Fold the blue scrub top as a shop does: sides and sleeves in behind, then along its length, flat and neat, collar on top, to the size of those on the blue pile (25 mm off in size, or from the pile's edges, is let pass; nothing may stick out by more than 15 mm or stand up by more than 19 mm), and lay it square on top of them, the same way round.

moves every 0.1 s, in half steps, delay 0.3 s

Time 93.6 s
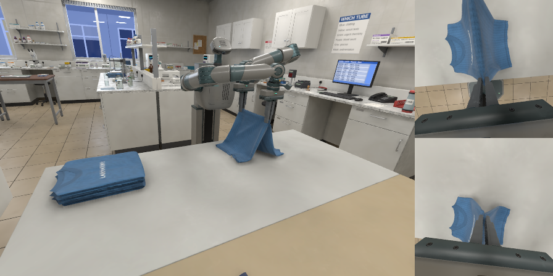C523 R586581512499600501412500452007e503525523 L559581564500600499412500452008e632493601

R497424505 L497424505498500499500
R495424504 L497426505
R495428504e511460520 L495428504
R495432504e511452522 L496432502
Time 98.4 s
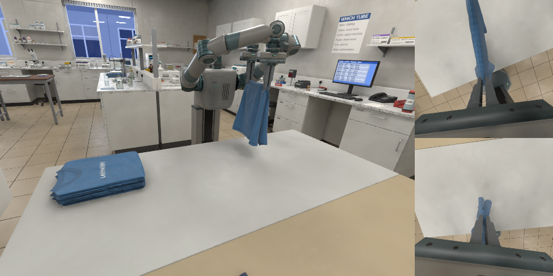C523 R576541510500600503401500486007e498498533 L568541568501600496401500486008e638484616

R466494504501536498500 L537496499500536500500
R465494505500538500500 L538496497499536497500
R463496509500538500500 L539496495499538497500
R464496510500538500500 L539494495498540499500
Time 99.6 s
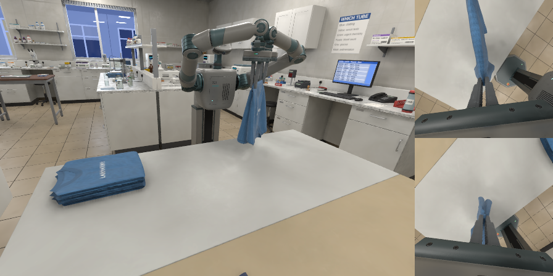C523 R560540513502600503412500547007e478492532 L587539564498600497412500547008e651497618

R469494527500540500500 L533494476500542500500e502498504
R473496530502540501500 L532496474500540500500e501502498
R476494532500540500500 L531496473500540500500e500508493
R478494533500540500500 L528496473498540499500e497504491
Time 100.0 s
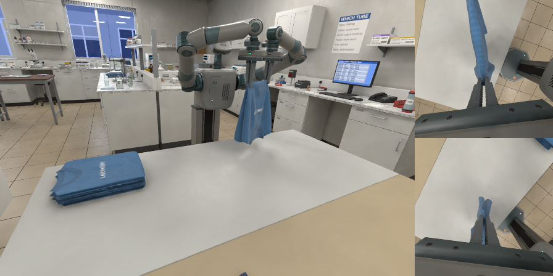C523 R555539517503600502425501566007e471490533 L593539561497600497424500565007e652497620

R478494533500538500500 L525496471498540499500e493498493
R479494534500538500500 L523496470498538499500e491498489
R482496536500538500500 L520494470498536499500e490504483
R485496536500536500500 L520494470498536499500e490500483
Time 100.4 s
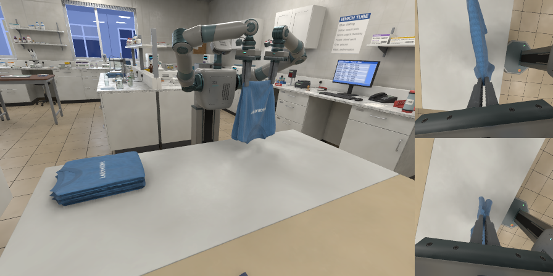C523 R551538521503600502441500581007e466486535 L598539556496600498441500581007e652497619

R486496534502536501500 L517496471500536500500e486494485
R489496534501534498500 L515496471500534500500e484494484
R490494532501534498500 L510496471498534499500
R492496533500532500500e493480517 L510496471498532499497
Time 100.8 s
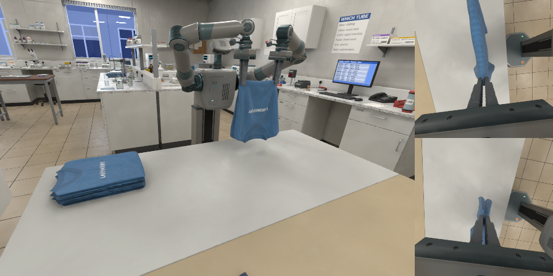C523 R549538527503600501459501591007e463483538 L602538551496600498459500591007e651496618

R493494532500530500500e498478518 L509496472498530499500e483500479
R496496531500528500500e499480516 L508496474500528500500e480490484
R497496529500526500500e500484514 L507496476498526499500e480490484
R498496528500526500500 L503496478498526499500e484498482
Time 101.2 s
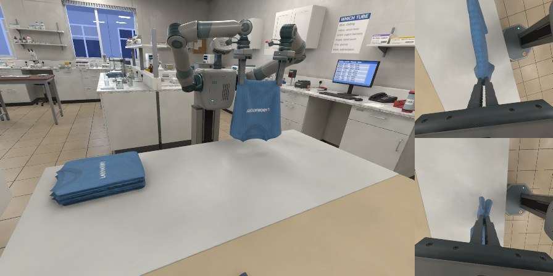C523 R548538531504600501475500597007e461481540 L604538546496600499475500597007e649496616

R498496525500524500500 L502496479498524499500e486504478
R499496523500522500500 L501496481500522500500
R500498522500520500500 L502496482500520500500
R501498520500518500500 L501496484500518500500
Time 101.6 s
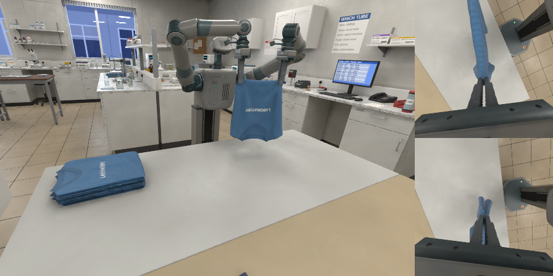C523 R547537536504600500492500600007e460477544 L605537541496600499492500600007e646495613

R500496517500516500500 L501498488500516500500
R500496514500512500500 L500498490498514499500e489500488
R498496513500510500500 L497498493498510499500e488494492
L498496496
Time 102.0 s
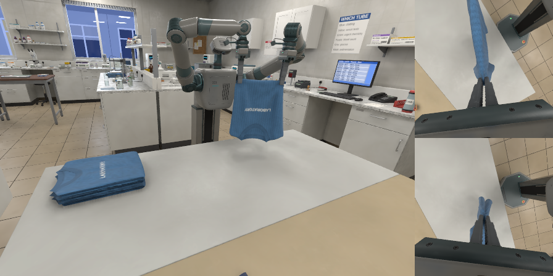C523 R547537539503600499503500600007e460475546 L605537538496600500503500600007e644496610

R500498507 L498496499500504500500
hold
hold
hold
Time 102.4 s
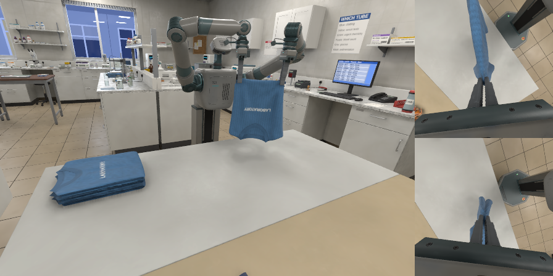C523 R547537541503600499508500600007e460474546 L605537536496600500508500600007e643495610

hold
hold
hold
L499498504
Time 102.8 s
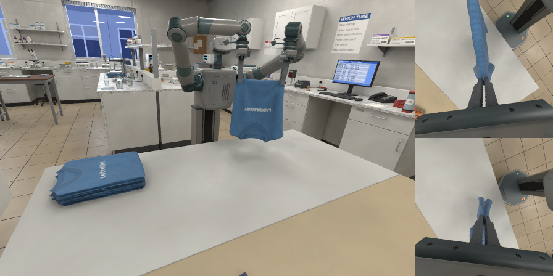C523 R548537541503600499508500600007e460474546 L605537536496600500509500600007e643495610

hold
hold
L498496503
hold
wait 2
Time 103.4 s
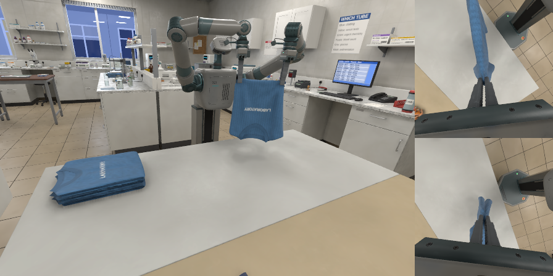C523 R548537541503600499508500600007e460474546 L605537536496600500509500600007e643495610

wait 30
B500495500
B499484500
B498471500
B498459499
B498450499
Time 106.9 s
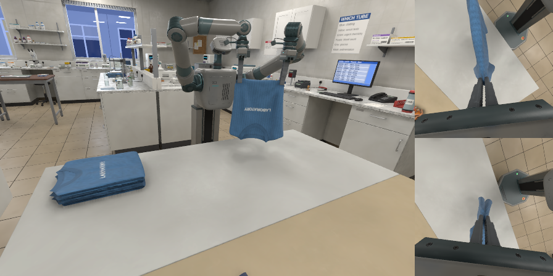C523 R547537541503600499508501600007e458474545 L604537536496600500509500600007e641495609

B497442499
B496437499
B496434499
B497435499
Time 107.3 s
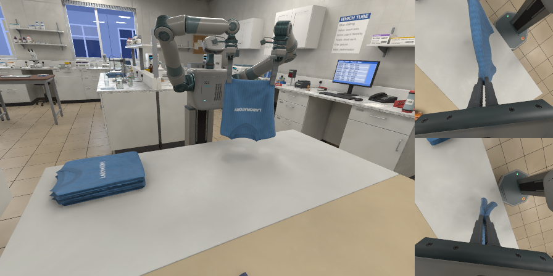C523 R526537532503600499509500600007e439474538 L584537527496600500509500600007e621495601

B497437499
B497442499
B497448499
B498457499
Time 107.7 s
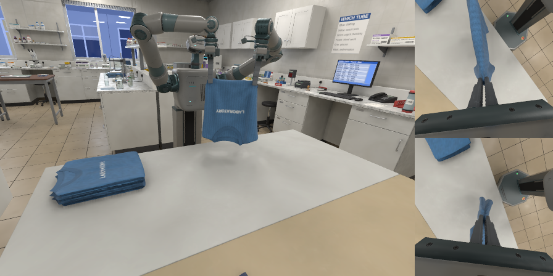C523 R500537522503600499509500600007e413474528 L558537517496600500509500600007e596495590

L505498506 B498468499
B499481499
B500492499
B501496493
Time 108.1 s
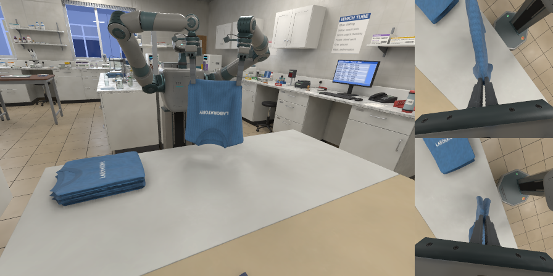C523 R481537514504600500509500600007e395474521 L539537509497600500509500600007e578495583

B503493482
B506486468
B508479456
B509473446
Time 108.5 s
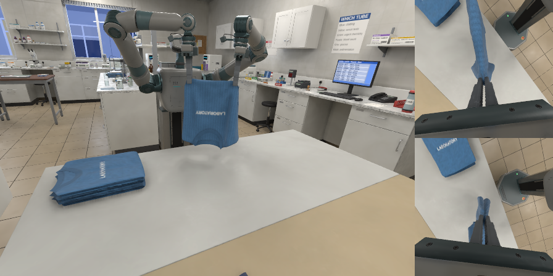C523 R479537514503600499510501599007e393474520 L537537508496600500511500599007e576495581

B511468437
B512466430
B512464425
B511463422
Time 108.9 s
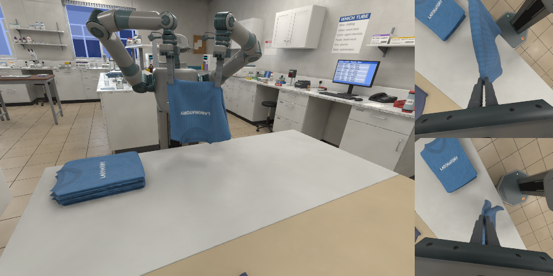C523 R449537501503600499527500596007e364474523 L505537486496600501527500596006e555495552

B512463421
B512464422
B512465426
B511467432
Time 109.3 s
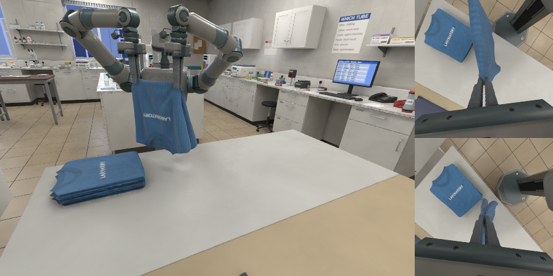C523 R407537494503600498547500588007e329474534 L458537467496600502548500588006e521495519

B509472441
B508477450
R507496504 B506482461
B505487473
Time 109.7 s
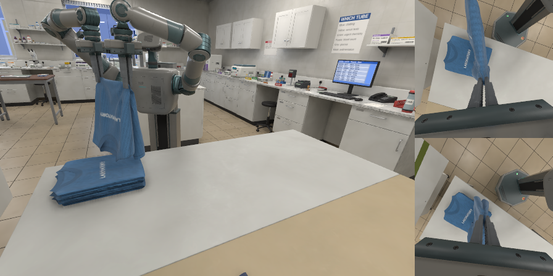C523 R367537496503600498564500577007e299474551 L411537459497600503564500576006e485495497

B503493486
hold
hold
hold
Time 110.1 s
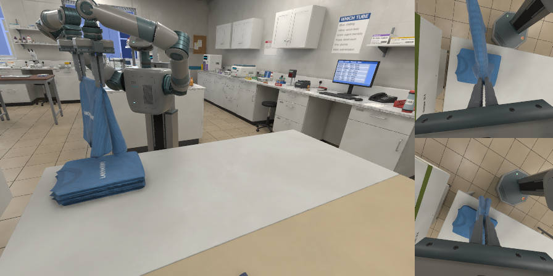C523 R351537500503600497571500571007e288474560 L392537459498600503571500571006e469495490

hold
hold
hold
hold
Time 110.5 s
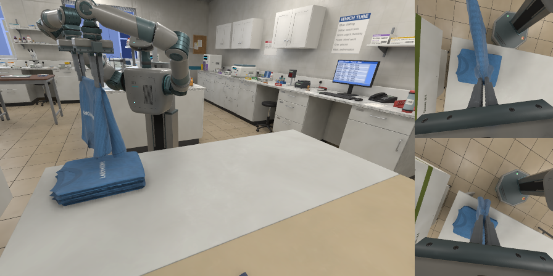C523 R352537500502600497571500571007e288474560 L393537459497600503571500571006e469495490

hold
hold
hold
hold
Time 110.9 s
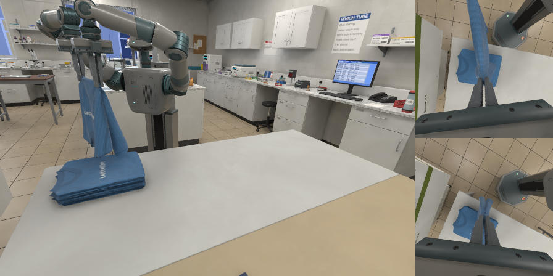C523 R351537499502600497571500571007e288474560 L392537459497600503571500571006e468495490

hold
hold
hold
hold
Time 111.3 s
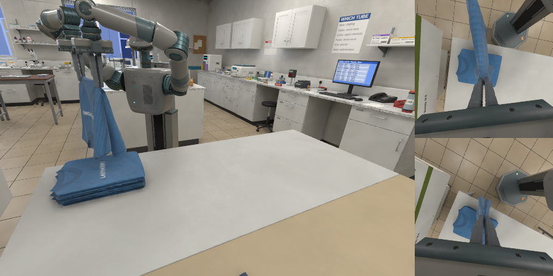C523 R351537499502600497571500571007e288474560 L392537459497600503571500571006e469495490

hold
hold
hold
hold
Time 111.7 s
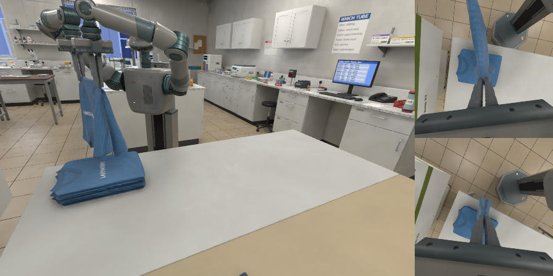C523 R351537499502600497571500571007e288474560 L393537459497600503571500571006e469495490

hold
hold
hold
hold
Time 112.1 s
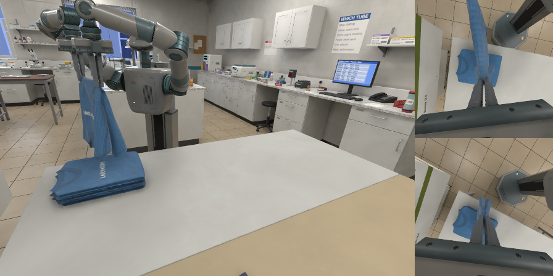C523 R351537499502600497571500571007e288474560 L392537459497600503571500571006e469495490

hold
hold
hold
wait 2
R498498499 L499498497497500501500
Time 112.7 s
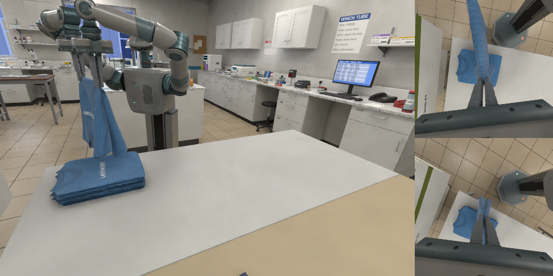C523 R351537499502600497571500571007e288474560 L392537459497600503571500571006e469495490

R499498494497502501500 L497498491494500501500
R498498489494502501500 L495498482493502503500
R498498484493504503500 L493498478493504503500
R496498481492504504500 L491498474492506504500
R497498476489506505500 L490498472491506503500
R495498475489506505500 L489500466489506505500
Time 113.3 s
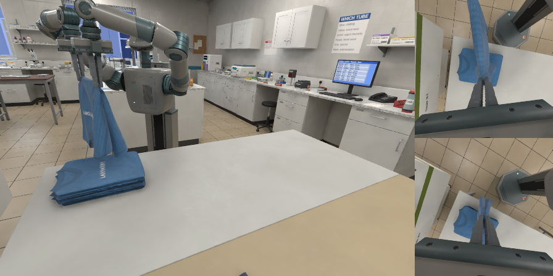C523 R351537498502600496571502570007e288474560 L392537457496600500571502570006e468495490

R495498472488506507500 L488500465489506505500
R493498471488506507500 L485500461488506507500
R494498467487508505500 L482498459487508508500
R492498466487508505500 L482498456486508507500
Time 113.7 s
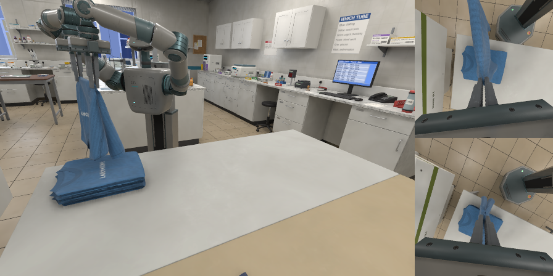C523 R350537494499600491573507568007e290473559 L390537451494600496573507568006e467496490

R493500464486510507500 L480498455486510507500
R491500463487510508500 L478500454486510507500
R490500462486510507500e522492493 L476500450486510507500
R488500461486510507500 L474500449484510509500
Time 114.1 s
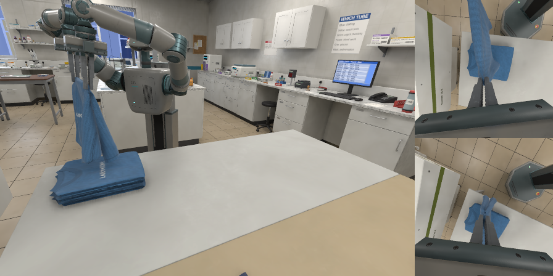C523 R349537488495599484575514565007e292473558 L387537444490599489575514564006e466497489

R486500459484510509500 L474500449484510509500
R486500459486510510500 L473500448486510510500
R486500459486510510500 L473500448486510510500
R485500458487510508500 L471502446487510508500
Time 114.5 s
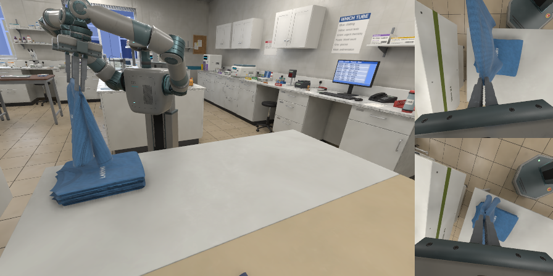C523 R347538482490597478578522559007e295471558 L383538436485597483578522559006e463499487

R485502458487512508500 L468502447487512508500
R483502457487512508500 L467500446486512507500
R484502455486512510500 L468500444486512510500
R487502455486512510500 L466502443486512510500
